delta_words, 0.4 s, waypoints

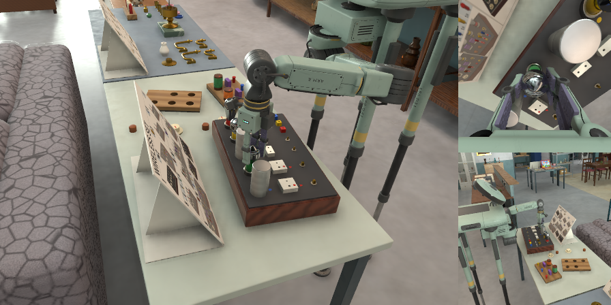R 83 591 790, 0 100 0, 60 0 80, 41. Base. Camera 727, 2 60 80, 100 -3 0

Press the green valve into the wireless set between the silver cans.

R down 9 tipaway 0 close 10 B500500500
